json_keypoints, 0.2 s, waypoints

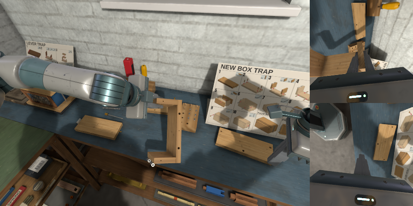R 530 -329 164, 0 0 -100, 98 -22 0, 0. L 627 63 222, 64 -29 -71, 76 16 63, 19. Base. Camera 226 -61 636, 67 24 -70, 30 -95 -4
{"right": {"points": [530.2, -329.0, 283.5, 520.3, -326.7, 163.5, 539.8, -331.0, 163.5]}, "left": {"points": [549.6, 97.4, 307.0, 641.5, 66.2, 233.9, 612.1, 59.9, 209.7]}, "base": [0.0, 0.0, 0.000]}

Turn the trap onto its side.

{"right": {"points": [530.4, -329.0, 283.3, 520.4, -326.8, 163.3, 539.9, -331.1, 163.3]}, "left": {"points": [560.7, 133.1, 256.4, 643.6, 100.6, 175.4, 628.6, 90.9, 166.4]}, "base": [0.0, 0.1, 0.000]}
